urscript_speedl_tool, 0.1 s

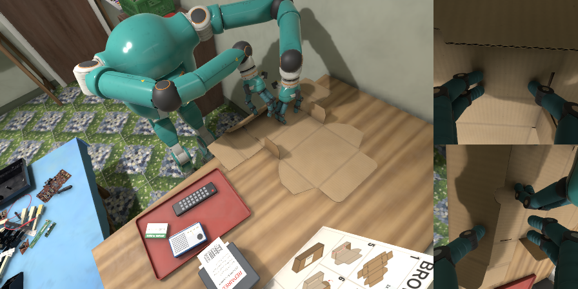R 83 631 582, 27 89 -37, 72 -44 -54, 58, tips 0 -38 145, 12 38 147, -12 38 147. L 192 682 595, 7 99 -13, 81 2 59, 61, tips 0 40 145, 12 -39 146, -12 -38 147. Base. Camera 1523, -13 81 57, 99 16 0

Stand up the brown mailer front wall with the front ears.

speedl(in_tool([0.000, 0.000, 0.000, 0.00, 0.00, 0.00]), a=5) # right
rq_move(144) # right
set_thumb([0.000, 0.000, 0.000]) # right
set_index([0.000, 0.000, 0.000]) # right
set_middle([0.000, 0.000, 0.000]) # right
speedl(in_tool([0.000, 0.000, 0.000, 0.00, 0.00, 0.00]), a=5) # left
rq_move(132) # left
set_thumb([0.000, -0.010, 0.011]) # left
set_index([0.000, 0.011, 0.009]) # left
set_middle([0.000, 0.000, 0.000]) # left
set_base([0.000, 0.000, 0.00])
